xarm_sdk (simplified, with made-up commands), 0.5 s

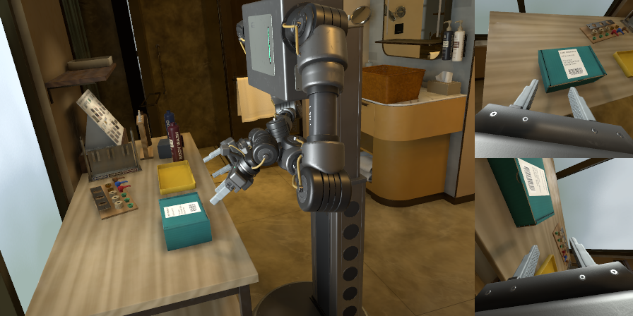R 308 -145 149, 93 0 -37, 37 0 93, 60. L 341 111 158, 68 -31 -67, -42 -91 0, 60. Base. Camera 501 1094 641, -22 -91 -35, -96 26 -9
right.set_servo_cartesian([308.2, -144.6, 148.8, 112.0, 0.2, 90.1])
right.set_gripper_position(464)
left.set_servo_cartesian([340.8, 111.4, 158.0, -179.8, -48.0, -24.7])
left.set_gripper_position(461)
base.move(0.0, 0.0, 0.0)

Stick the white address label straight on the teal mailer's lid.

finish()
